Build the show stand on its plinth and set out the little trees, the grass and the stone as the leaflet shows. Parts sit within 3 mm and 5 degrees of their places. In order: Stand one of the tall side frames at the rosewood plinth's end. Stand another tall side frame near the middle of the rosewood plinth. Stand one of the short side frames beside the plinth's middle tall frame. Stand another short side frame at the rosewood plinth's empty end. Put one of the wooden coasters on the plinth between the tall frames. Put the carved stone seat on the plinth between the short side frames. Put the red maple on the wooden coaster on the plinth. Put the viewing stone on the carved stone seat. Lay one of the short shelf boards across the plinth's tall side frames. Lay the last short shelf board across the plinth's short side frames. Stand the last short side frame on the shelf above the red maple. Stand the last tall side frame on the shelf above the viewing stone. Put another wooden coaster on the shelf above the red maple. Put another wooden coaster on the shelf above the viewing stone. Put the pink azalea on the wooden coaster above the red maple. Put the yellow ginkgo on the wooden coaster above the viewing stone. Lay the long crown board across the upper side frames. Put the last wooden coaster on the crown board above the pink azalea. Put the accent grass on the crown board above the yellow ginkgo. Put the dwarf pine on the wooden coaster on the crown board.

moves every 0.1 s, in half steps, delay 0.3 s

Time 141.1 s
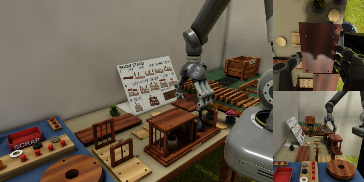C520 R559592457499600495562497422104t500436676i530563678m500563678r470563678e586453396

hold
hold
hold
R508500490
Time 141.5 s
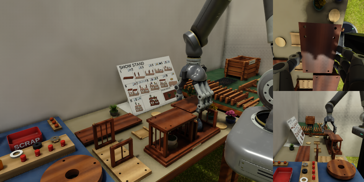C520 R559593457499600495562497422104t500436676i530563678m500563678r470563678e585453396

R518504479
R525508470502502501500
R527512465
R520512473
R509512486
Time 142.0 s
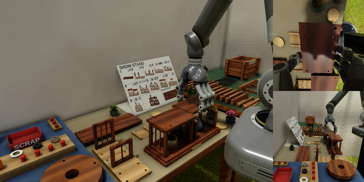C520 R561594454499600496562497422104t500436676i530563678m500563678r470563678e587453394

R504512495500500500500
R501512498
R500510500
R500508500
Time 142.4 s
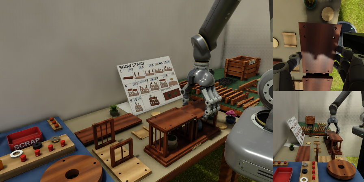C520 R565597449498600496562498421104t500436676i530563678m500563678r470563678e588452393

hold
R500500500
Rt500522499i500490500m500489500r500488500
hold
